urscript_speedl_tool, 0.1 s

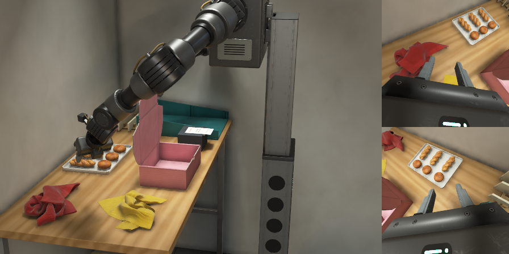R -220 645 2175, -60 70 -39, -54 2 84, 50. L -348 652 1588, -38 70 60, 85 0 53, 50. Base. Camera 828, 0 33 95, 100 0 0

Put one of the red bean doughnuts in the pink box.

speedl(in_tool([-0.024, 0.001, 0.024, 0.00, 0.00, 0.00]), a=5) # right
rq_move(139) # right
speedl(in_tool([0.000, 0.000, 0.000, 0.00, 0.00, 0.00]), a=5) # left
rq_move(139) # left
set_base([0.000, 0.000, 0.00])
